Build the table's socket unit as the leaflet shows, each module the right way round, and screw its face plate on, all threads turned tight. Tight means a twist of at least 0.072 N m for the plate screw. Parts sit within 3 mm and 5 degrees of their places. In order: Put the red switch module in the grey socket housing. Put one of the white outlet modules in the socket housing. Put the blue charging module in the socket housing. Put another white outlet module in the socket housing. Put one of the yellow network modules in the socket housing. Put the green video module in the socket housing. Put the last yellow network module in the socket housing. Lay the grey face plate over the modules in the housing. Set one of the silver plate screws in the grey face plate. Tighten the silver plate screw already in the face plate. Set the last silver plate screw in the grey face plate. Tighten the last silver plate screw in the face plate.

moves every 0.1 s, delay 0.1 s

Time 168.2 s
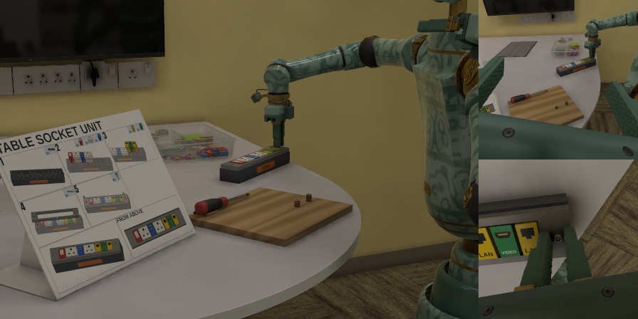C513 R530625806502600500535499594015e600554809 L594528601448508585582530548110e607593552

R500499500499446500500
R500500500499447500500
R500500500499447500500
R501499500499446500500
R501499500499446499500
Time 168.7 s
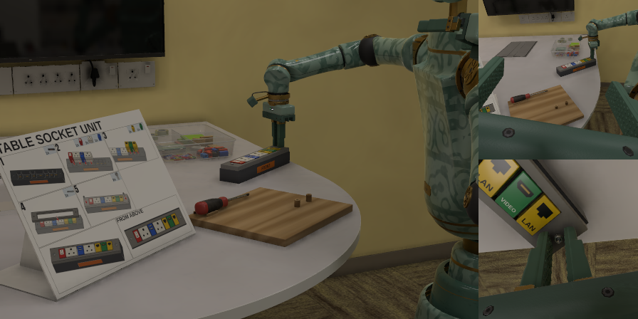C513 R530625806501600500441501581015e600553809 L594528601448508585582530548110e607593552

R500499500499447499500
R500500500499447500500
R500500500499446500500e500495500
R501500500499446499500
R500499500499446499500
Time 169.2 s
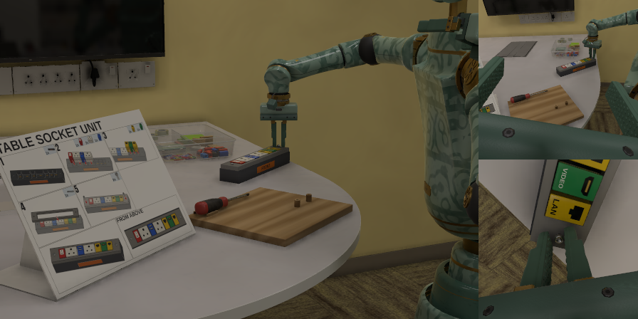C513 R530625806501600500400501496015e599552809 L594527601448508585582530548110e607594552

R500500500499454500485
R500500500500490500500
R501500500501529500500
R501500500501550500500
R501500500501554501500
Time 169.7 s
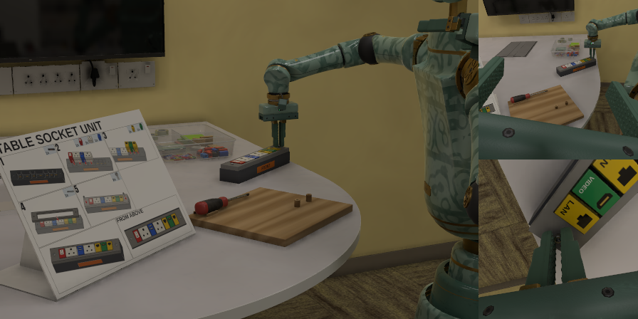C513 R530625806502600500402502478008e599551809 L594528601448508585582530548110e607593552

R501500500501554501500
R501500500501553500500
R501500500501554500500
R501500500501554500500e501499500
R501500500501553501500
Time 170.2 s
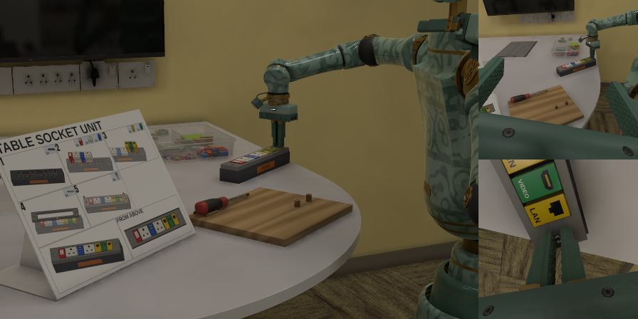C513 R530625806502600500428501569008e599553809 L594528601448508585582530548110e607593552

R501500500501553501500
R501500500501554500500
R501500500501554500500
R501500500501553500500
R501500500501553500500
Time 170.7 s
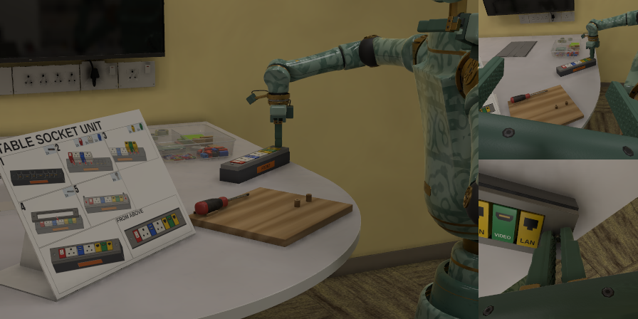C513 R530625806501600500517500599008e600553809 L594528601448508585582530548110e607593552

R501500500501554500500
R501500500501554500500
R501499500501554500500e500499500
R501499499501553500500
R501499499501553500500
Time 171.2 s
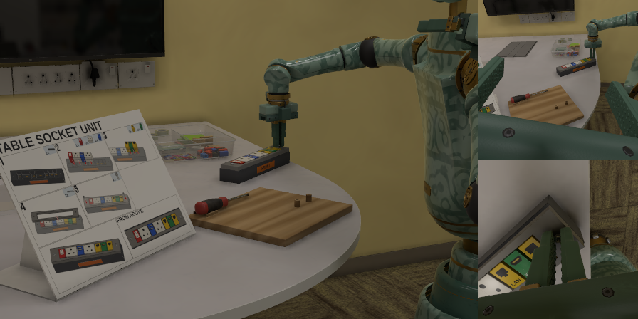C513 R530625806501600500591499540008e600554809 L594527601448508585582530548110e607593552

R501499499501554500500
R501499499501554500500
R501499500501553500500
R501499499501553500500
R501499499501554500500e500499500
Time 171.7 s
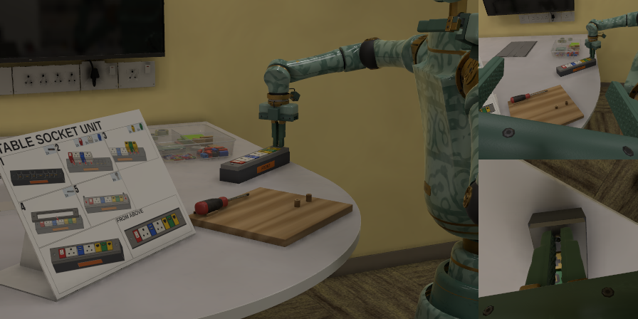C513 R530625806501600500585499447008e600555809 L594528601448508585582530548110e607593552

R501499499501554500500
R501499500501550501500
R500499500500532501500
R500499500500512500500
hold
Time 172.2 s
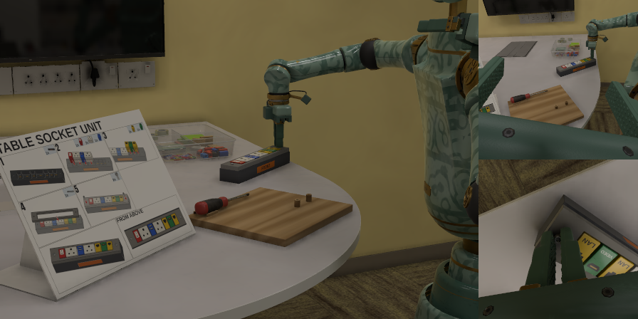C513 R530625806501600500523500403008e600555809 L594527601448508585582530548110e607593552

hold
R501499500500478500510
R501499500499456500507
R500499500499447500500
R500499500499446500500
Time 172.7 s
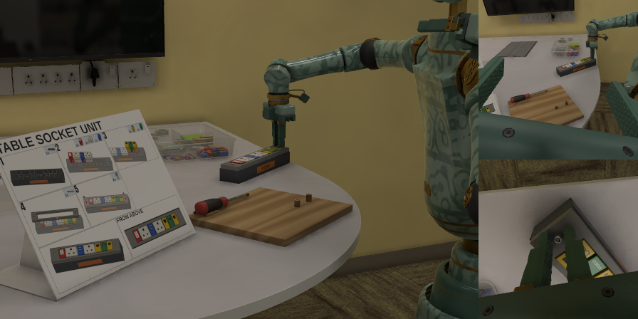C513 R530625806501600500560499420015e600555809 L594527601448508585582530548110e607593552

R500499500499446499500
R501499500499446499500
R500500500499447500500e499495500
R500500500499447500500
R500499500499446500500
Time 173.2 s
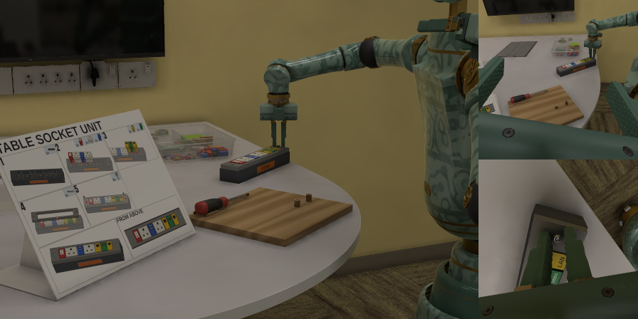C513 R530625806501600500600499505015e600554809 L594527601448508585582530548110e607593552

R501499499499446499500
R500499500499446500500
R500500500499446500500
R501500500499446500500
R501500500499446500500
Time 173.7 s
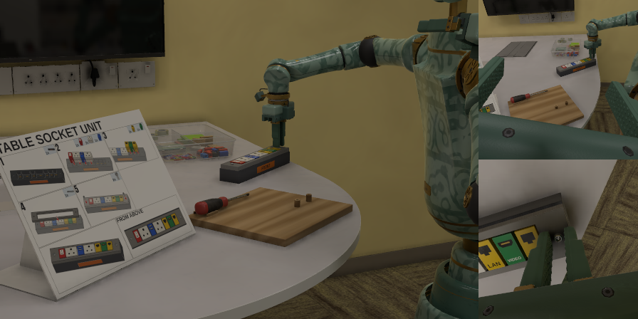C513 R530625806502600500551499586015e600553809 L594528601448508585582530548110e607594552

R500499500499447500500
R500499500499447499500
R500499500499446499500
R500500500499446500500e499495500
R500500500499446500500
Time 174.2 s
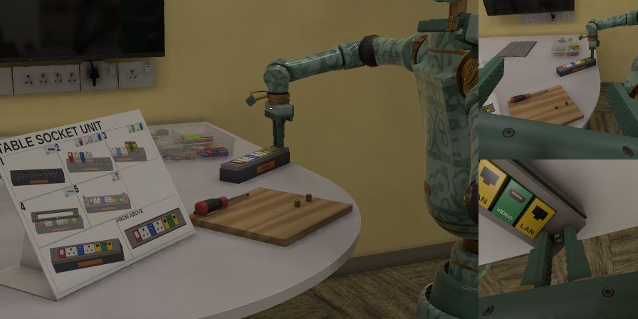C513 R530625806502600500457501590015e599553809 L594528601448508585582530548110e607593552

R500499500499446500500
R501500500499447499500
R501500500499447499500
R500499500499446500500
R500499500499446500500
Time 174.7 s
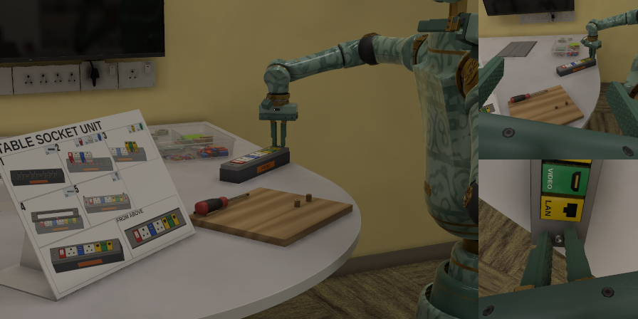C513 R530625806502600500401502515015e599552809 L594527601448508585582530548110e607593552

R500500500499446499500
R500501500499454499485
R500500500500490500500
R501500500500529501500
R501500500501550501500
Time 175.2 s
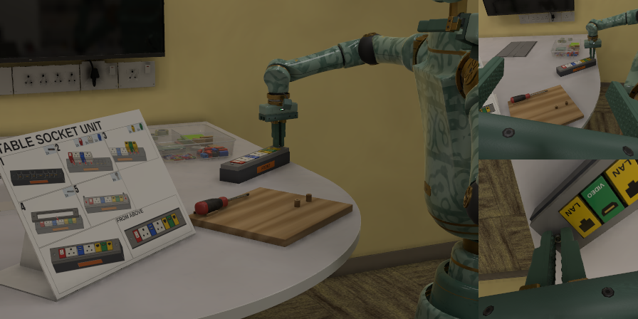C513 R530625806501600501409502459008e599552809 L594527601448508585582530548110e607593552

R501500500501554500500e500499500
R501500500501554500500
R500500500501554500500
R501500500501554501500
R501500500501553501500
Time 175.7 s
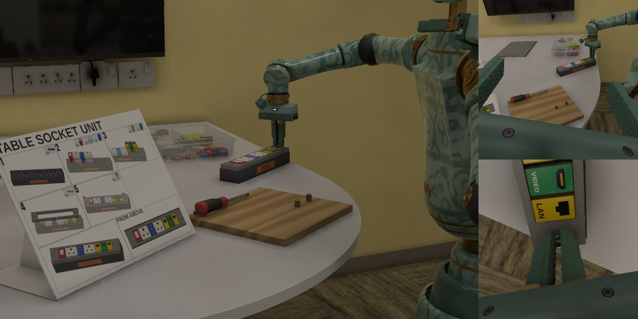C513 R530625806502600500415502553008e599552809 L594528601448508585582530548110e607593552

R501500500501553501500
R501500500501554500500
R501500500501554500500
R501500500501554500500e498499499
R501500500501554500500
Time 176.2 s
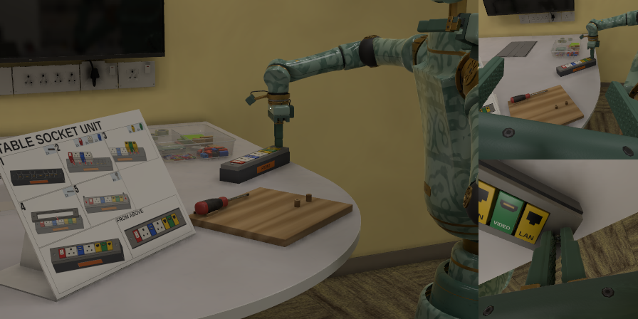C513 R530625806501600500497500600008e600553809 L594528601448508585582530548110e607593552

R501500500502554500500
R501500500502553500500
R501500500501553500500
R501500500501554500500
R501500500501554500500
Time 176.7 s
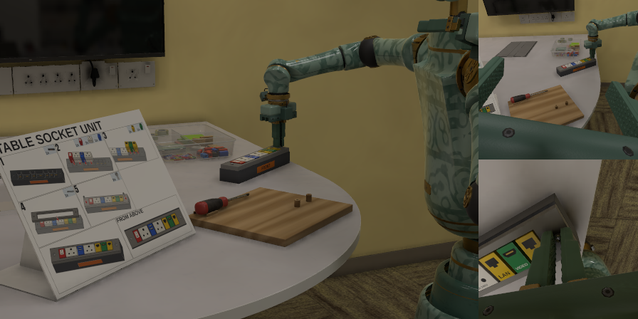C513 R530625806501600500581499558008e600554809 L594528601448508585582530548110e607594552

R501500500501554500500
R501500500501553500500
R501500500502553500500
R501500500502554500500e498498500
R501500500501554500500
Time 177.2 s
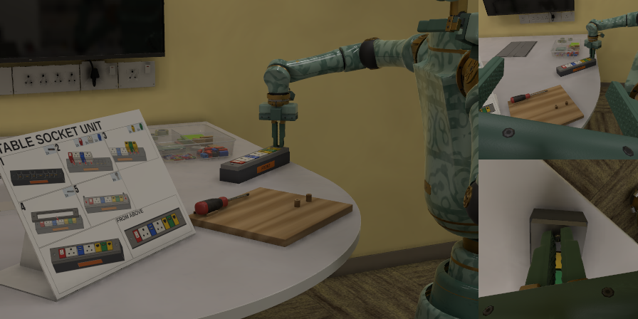C513 R530625806501600501594499465008e600555809 L594528601448508585582530548110e607594552

R501500500501554501500
R501500500501554501500
R501500500501550500500
R501500500500532500500
hold
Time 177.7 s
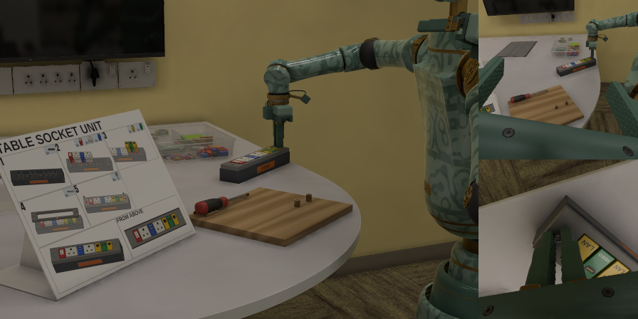C513 R530625806502600501528500404008e600555809 L594527601448508585582530548110e607593552

hold
hold
R501499500500478500510
R501499500499456499507
R500498500499446499500
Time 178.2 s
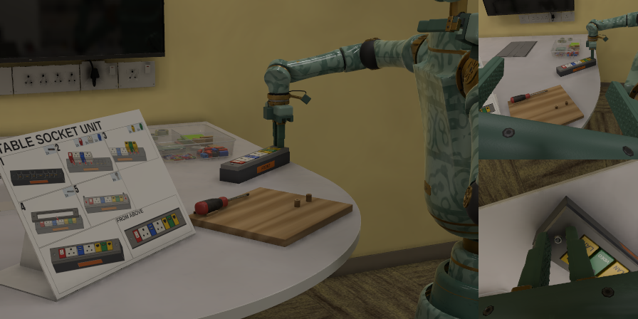C513 R530625806501600501543500410017e600555809 L594528601448508585582530548110e607594552

R500499500499446500500
R500499499499446500500
R500499500499446500500
R500500500499446500500
R500500500499447500500e498495500
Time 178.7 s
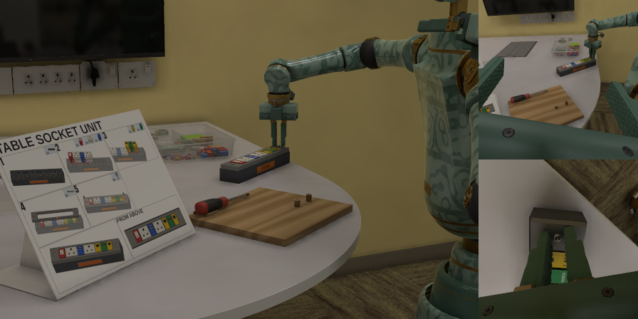C513 R530625806501600500599499486015e600555809 L594527601448508585582530548110e607594552

R500499500499446499500
R500499500500446500500
R500500500499446500500
R501499500499446500500
R500499500499446499500
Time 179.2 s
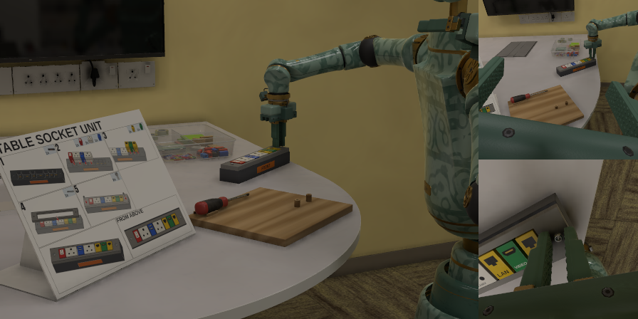C513 R530625806501600500566499575015e600553809 L594527601448508585582530548110e607593552

R500500500499447500500
R500500500499447500500
R501499500499446500500
R501499500499446500500
R500500500499446500500
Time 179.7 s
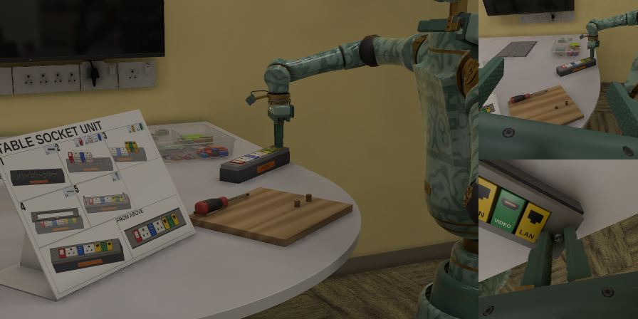C513 R530625806501600500475500597015e600553809 L594527601448508585582530548110e607593552

R500500500499446499500
R500499500499446499500e497494499
R500499500499446500500
R500499500499447500500
R501501500499447499500
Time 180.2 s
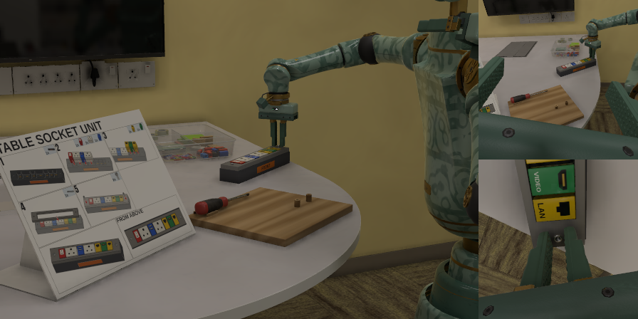C513 R530625806501600500405501532015e599551808 L594527601448508585582530548110e607593552

R500500500499446499500
R500500500499446500500
R501500500499453500485
R501501500500490500500
R501500500501530500500
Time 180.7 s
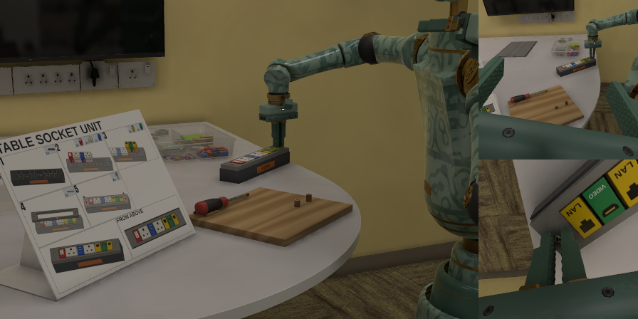C513 R530625806501600500415501448008e599551808 L594527601448508585582530548110e607594552

R501500500501550500500
R501500500501554500500
R501500500501554501500
R500500500501554501500
R500500500501554501500
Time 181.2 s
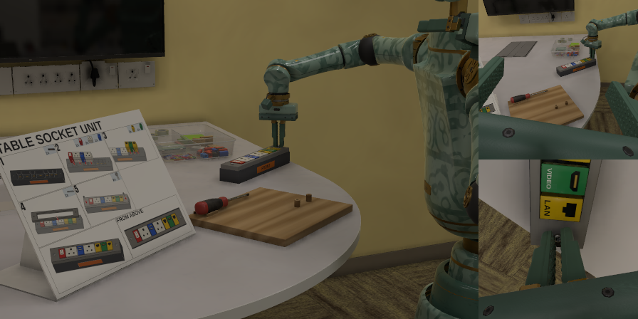C513 R530625806501600500406501534008e599552808 L594528601448508585582530548110e607594552

R500500500501554500500e500498500
R501500500501554501500
R501500500501554501500
R501500500501553500500
R501500500501554500500
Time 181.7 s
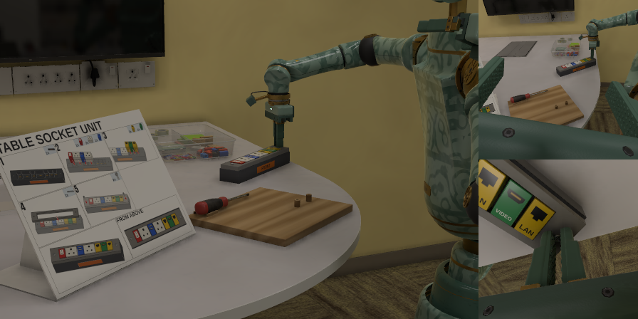C513 R530625806501600500477500597008e600552809 L594527601448508585582530548110e607593552

R500500500501554500500
R500500500501554500500
R501500500501554500500
R501500500502554500500
R501500500502553500500
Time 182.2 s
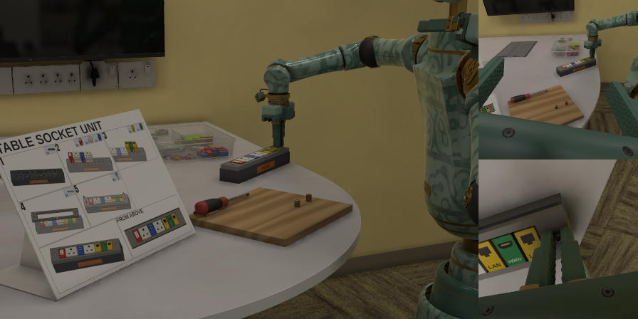C513 R530625806501600500568499573008e600554809 L594528601448508585582530548110e607593552

R501500500501553500500e501498500
R501500500501554501500
R501500500501554500500
R501500500501554500500
R501500500501554500500
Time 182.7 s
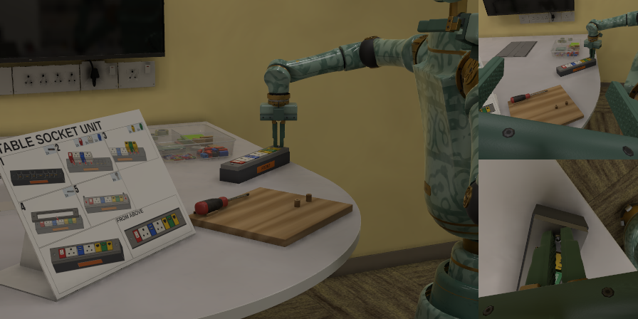C513 R530625806501600500599499484008e600554809 L594528601448508585582530548110e607593552

R501500500501554500500
R501500500501554500500
R501500500501554501500
R501500500501550501500
R501500500500532500500
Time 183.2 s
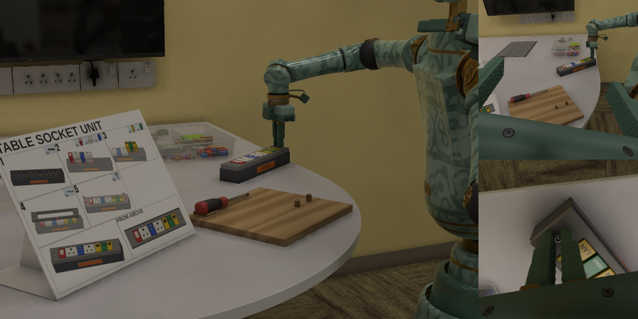C513 R530625806501600501542500409008e600555809 L594528601448508585582530548110e607593552

hold
R501500500500502500500
hold
hold
R501499500500478499510
R501499500499456499507e500495500
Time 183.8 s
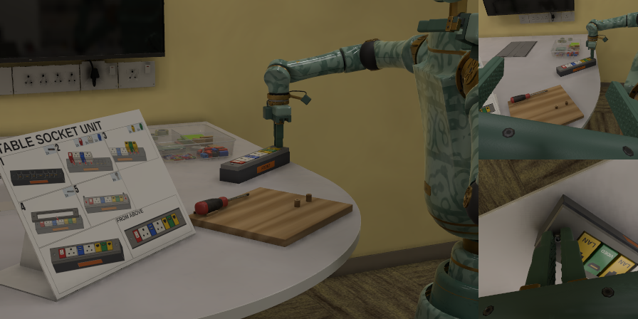C513 R530625806501600500524500403008e600556809 L594528601448508585582530548110e607593552

R500499500499446500500
R500498500499446500500
R500499500499447500500
R500499500499447500500
R500499500500447500500
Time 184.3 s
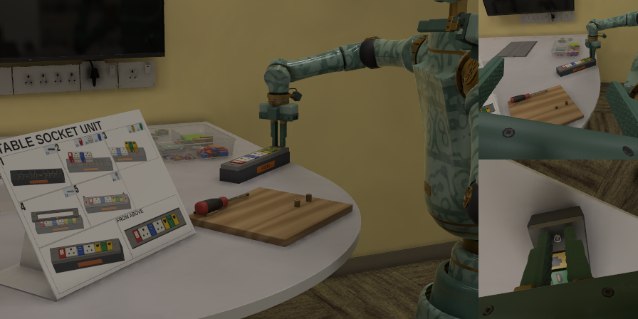C513 R530625806501600500590499457015e600554809 L594527601448508585582530548110e607593552

R500499500500446499500
R500500500499446499500
R500500500499447500500
R501500500499447500500
R501499500499446500500e499495500
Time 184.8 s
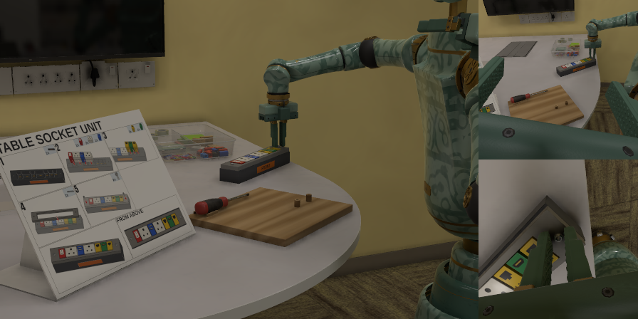C513 R530625806501600500586499551015e600554809 L594528601448508585582530548110e607593552

R500499500499446500500
R500499500499447500500
R501500500499447499500
R500500500499447499500
R500500500499447500500
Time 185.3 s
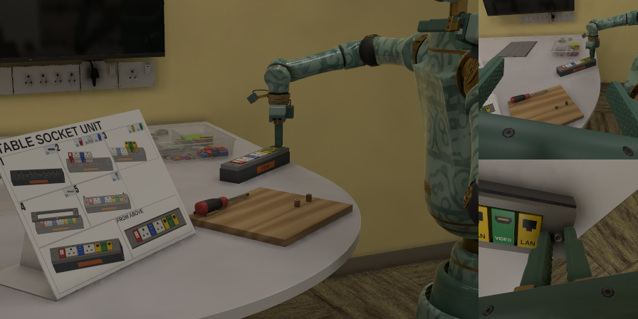C513 R530625806501600500506500600015e600553809 L594528601448508585582530548110e607594552

R500499499499446500500
R501499500499446500500
R500499500499447500500
R500500500499447500500
R500500500499447499500
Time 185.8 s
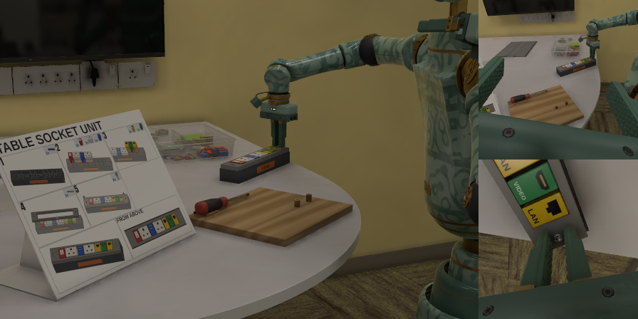C513 R530625806501600500420501561015e600552809 L594528601448508585582530548110e607594552

R501500500499446499500
R501500500499446500500e499495500
R500500500499447500500
R500500500500454500485
R500501500500490500500
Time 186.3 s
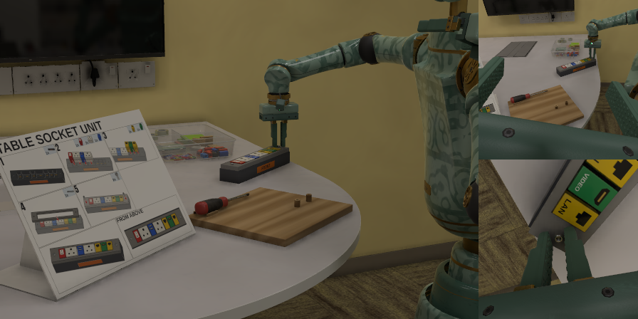C513 R530625806501600500405501468015e599551809 L594527601448508585582530548110e607593552

R501500500500529500500
R501500500501550500500
R501500500501554500500
R500500500501554500500
R500500500501554500500
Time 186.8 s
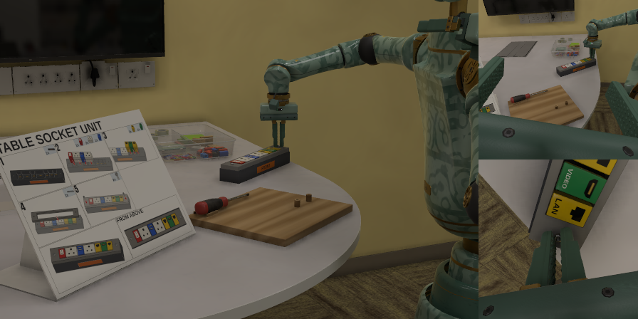C513 R530625806501600500400501508008e599552809 L594528601448508585582530548110e607594552

R500500500501553501500
R501500500501553501500
R501500500501553501500
R501500500501554500500e500499500
R501500500501554500500
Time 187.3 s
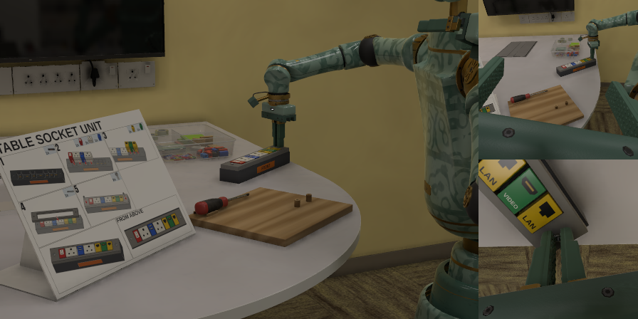C513 R530625806501600500451500587008e600553809 L594528601448508585582530548110e607594552

R500500500501554500500
R500500500501553500500
R501500500501553501500
R501500500502553501500
R501500500501554500500
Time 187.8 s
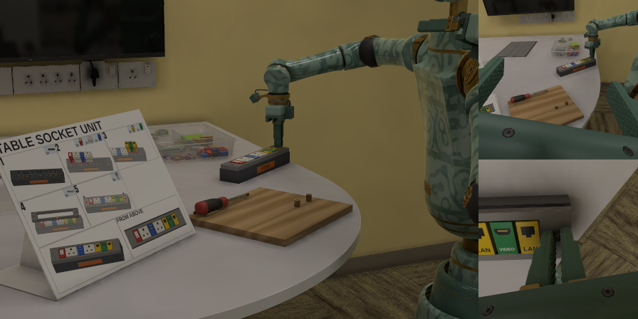C513 R530625806501600500545500589008e600553809 L594527601448508585582530548110e607593552

R501500500501554500500
R501500500501553500500e499499500
R501500500501553500500
R501500500501554500500
R501500500501554500500
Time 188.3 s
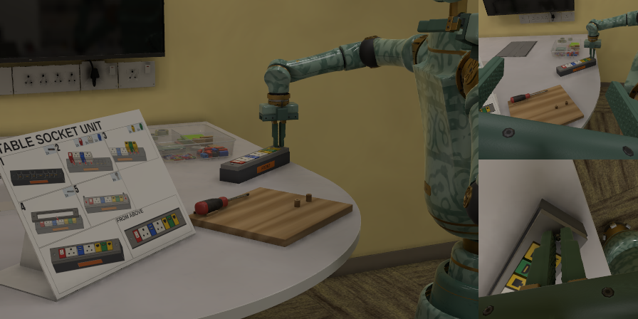C513 R530625806501600501599499513008e600554809 L594528601448508585582530548110e607594552

R501500500501553500500
R501500500501553501500
R501500500501553501500
R501500500500554500500
R501500500500550500500
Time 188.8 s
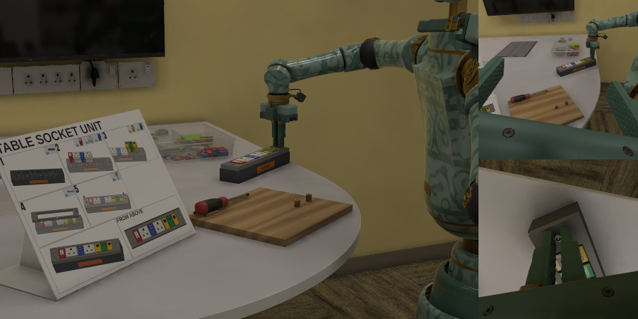C513 R530625806501600501566500425008e600555809 L594527601448508585582530548110e607593552

R501500500500532500500
hold
R501500500500502500500
hold
hold
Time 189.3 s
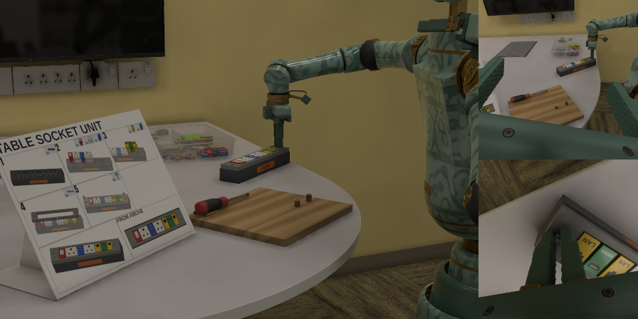C513 R530625806501600500524500403008e600556809 L594528601448508585582530548110e607593552

R501500500500478500510e499496500
R501499500500456500507
R500498500499446500500
R500499500499446499500
R499499500499447499500
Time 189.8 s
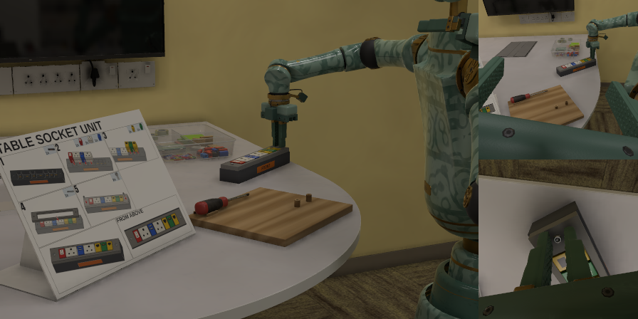C513 R530625806501600500575499433015e600555809 L594528601448508585582530548110e607594552

R500499500499447500500
R500499499499446500500
R500499500499446500500
R500500500499446500500
R500500500499446500500
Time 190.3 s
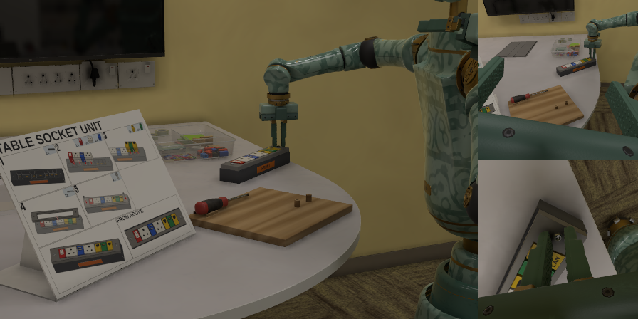C513 R530625806501600500597499525015e600554809 L594528601448508585582530548110e607593552

R500499500499446500500e499495500
R500499500499447500500
R500499500499447500500
R501500500499446500500
R501500500499446500500
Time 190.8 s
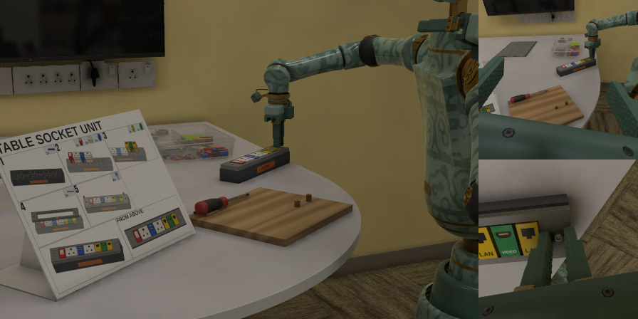C513 R530625806501600500533500594015e600553809 L594528601448508585582530548110e607593552

R500500500499447500500
R500499500499447500500
R500499500499446500500
R501499500499446500500
R501500500499446500500
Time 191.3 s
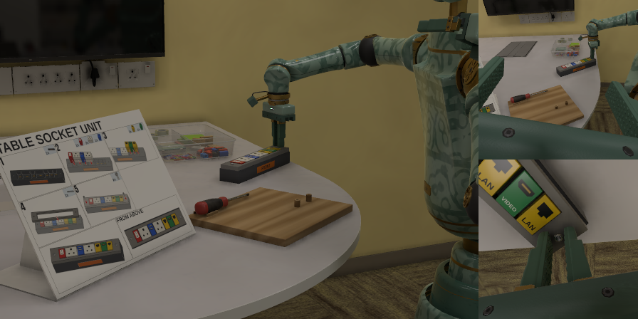C513 R530625806501600500440501580015e600553809 L594527601448508585582530548110e607593552

R501500500499446499500e497496499
R500500500500447499500
R499499500499447500500
R500500500499446500500
R500500500499446500500
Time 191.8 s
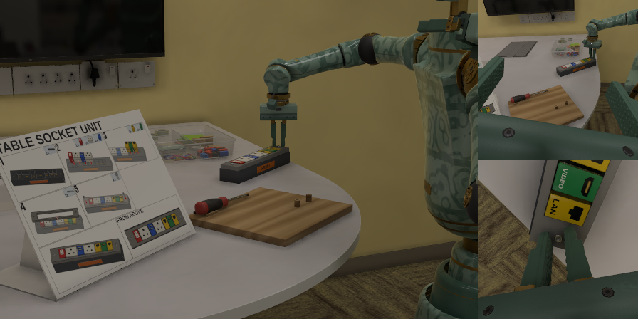C513 R530625806501600500400501495015e599551808 L594528601448508585582530548110e607594552

R501501500499454500485
R501500500500490500500
R501501500501529500500
R501501499501550500500
R501501499501554500500
